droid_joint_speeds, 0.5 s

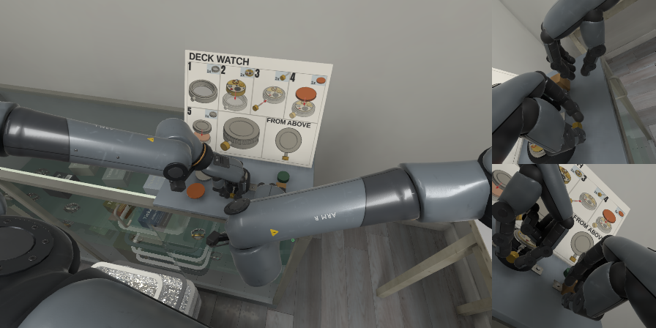R joints 85 19 -97 113 -162 95 -64, 432 102 61, 43 5 -90, 90 10 43, 8, tips 17 34 123, 25 59 124, 6 59 125, -14 59 121. L joints 50 93 -79 135 80 -25 -10, 433 196 50, 0 -2 -100, -47 88 -1, 0, tips 17 -35 123, 25 -59 125, 6 -44 66, -13 -41 59. Torso joints 852. Base. Head 22 50. Camera 122 29 591, 60 24 -77, 37 -93 0

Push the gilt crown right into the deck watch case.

[0.00, 0.00, 0.00, 0.00, 0.00, 0.00, 0.00, 0.91, 0.000, 0.000, 0.000, 0.000, 0.000, 0.000, 0.000, 0.000, 0.000, 0.000, 0.000, 0.000, 0.01, -0.01, 0.01, -0.02, 0.03, -0.01, -0.02, 1.00, 0.000, 0.000, 0.000, 0.000, 0.000, 0.000, 0.000, 0.000, 0.000, 0.000, 0.000, 0.000, 0.000, 0.000, 0.000, 0.000, 0.00, 0.00]
